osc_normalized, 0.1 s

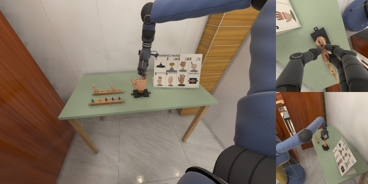R 751 -279 203, -2 10 -99, -75 66 9, 4, tips 0 -12 176, 15 17 178, -15 13 177. Base. Head -18 39. Camera 137 -33 561, 73 -24 -64, -32 -95 0

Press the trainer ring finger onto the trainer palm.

[0.000, 0.000, 0.000, 0.000, 0.000, 0.000, 1.00, 0.000, 0.000, 0.000, 0.000, 0.000, 0.000, 0.000, 0.000, 0.000, 0.000, 0.000, 0.000, 0.000, 0.000]
